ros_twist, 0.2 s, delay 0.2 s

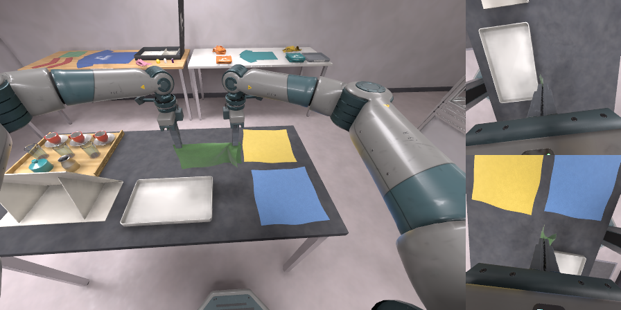R 676 -40 206, 0 0 -100, -100 -4 0, 2. L 670 192 208, 0 0 -100, 100 3 0, 2. Base. Camera 138 -3 679, 70 -4 -72, -5 -100 0

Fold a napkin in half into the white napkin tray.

right_twist: {linear: {x: -0.076, y: 0.062, z: -0.004}, angular: {x: 0.00, y: 0.00, z: 0.00}}
right_gripper: {position: 0.003}
left_twist: {linear: {x: -0.073, y: 0.061, z: -0.005}, angular: {x: 0.00, y: 0.00, z: 0.00}}
left_gripper: {position: 0.003}
cmd_vel: {linear: {x: 0.000, y: 0.000}, angular: {z: 0.00}}
